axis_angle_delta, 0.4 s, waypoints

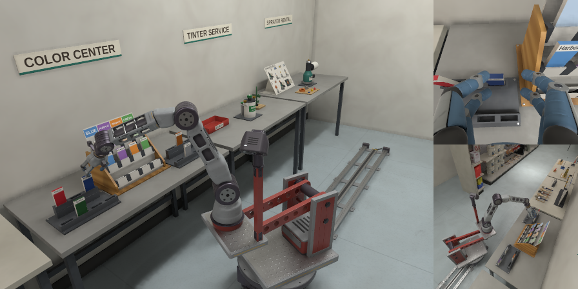R 887 -315 182, 29 -59 -75, -90 -44 0, 54, tips 18 -35 146, 18 35 147, -18 35 146, -18 -35 146. Base. Camera 873 1214 903, -36 -84 -41, -91 42 -6

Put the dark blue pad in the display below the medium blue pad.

position: 2.6 1.3 -2.1; rotation: -0.72 -0.18 0.67 0.8; thumb: 0.0 0.0 0.0; index: 0.0 0.0 0.0; middle: 0.0 0.0 0.0; ring: 0.0 0.0 0.0
base: 0.0 0.0 0.1
